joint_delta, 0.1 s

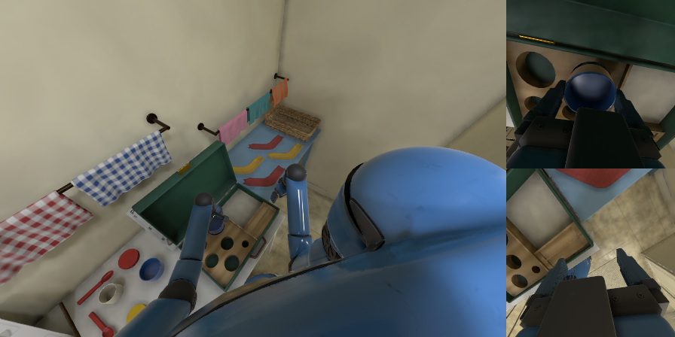R joints 29 -3 122 5 -110 -27, 392 -365 204, 17 0 -99, 0 -100 0, 94. L joints -31 18 74 0 -92 56, 482 -25 87, 0 0 -100, 42 -91 0, 91. Torso joints 785. Base. Head -29 51. Camera 97 -37 925, 55 -31 -78, -49 -87 0

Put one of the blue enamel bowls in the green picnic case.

L500500494500507500494
